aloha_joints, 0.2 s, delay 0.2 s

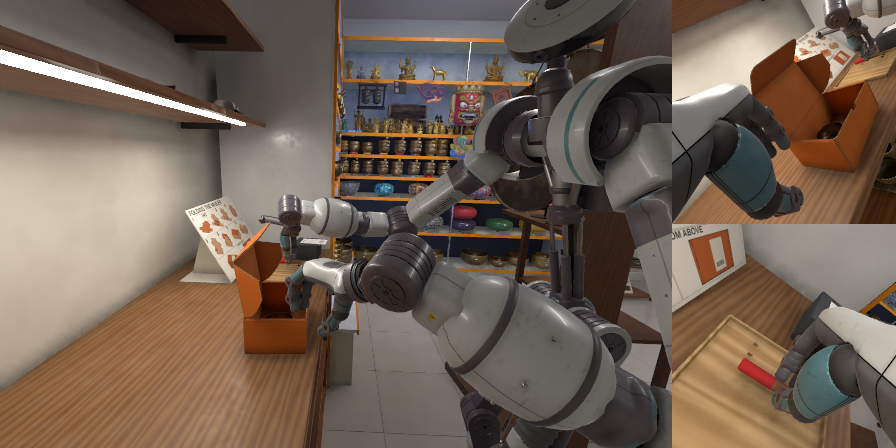R joints 46 30 -29 82 3 -112 98, 731 -423 895, 0 -1 -100, 2 -100 1, 10, tips 22 49 153, 29 80 155, 5 79 155. L joints 11 38 1 122 67 -58 -24, 576 232 1009, 31 -29 -91, -66 62 -42, 50, tips 21 -23 153, 30 -93 155, 6 -93 154. Torso joints 554. Base. Camera 528 796 1316, 1 -98 -22, -100 -2 3
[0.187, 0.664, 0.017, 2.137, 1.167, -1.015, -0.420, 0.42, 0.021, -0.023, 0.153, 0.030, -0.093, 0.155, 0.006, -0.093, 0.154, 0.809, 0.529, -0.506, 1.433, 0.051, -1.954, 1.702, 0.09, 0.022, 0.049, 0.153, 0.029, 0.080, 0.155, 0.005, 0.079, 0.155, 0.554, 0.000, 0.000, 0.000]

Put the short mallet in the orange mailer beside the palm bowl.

[0.188, 0.664, 0.016, 2.138, 1.165, -1.015, -0.418, 0.42, 0.021, -0.024, 0.153, 0.030, -0.094, 0.155, 0.006, -0.093, 0.155, 0.897, 0.633, -0.694, 1.524, 0.249, -2.008, 1.832, 0.00, 0.022, 0.052, 0.152, 0.029, 0.077, 0.154, 0.005, 0.079, 0.154, 0.554, 0.000, 0.000, 0.000]
